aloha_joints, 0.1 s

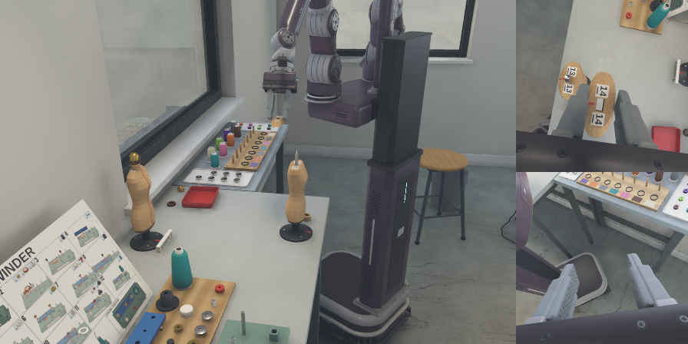R joints 70 -4 67 69 -154 -92 -153, 233 -374 343, 21 73 -65, 96 -28 -2, 60. L joints 101 8 -2 134 -43 15 -120, -51 551 372, -27 43 -86, 85 53 0, 33. Torso joints 816. Base. Camera -901 1478 756, 65 -64 -41, -71 -70 -3
[1.761, 0.136, -0.038, 2.347, -0.747, 0.267, -2.089, 0.35, 1.221, -0.076, 1.164, 1.202, -2.682, -1.607, -2.666, 0.64, 0.816, 0.000, 0.000, 0.000]

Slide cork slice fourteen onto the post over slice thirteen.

[1.755, 0.136, 0.046, 2.329, -0.951, 0.225, -1.874, 0.35, 1.221, -0.076, 1.164, 1.202, -2.682, -1.607, -2.666, 0.64, 0.816, 0.000, 0.000, -0.001]
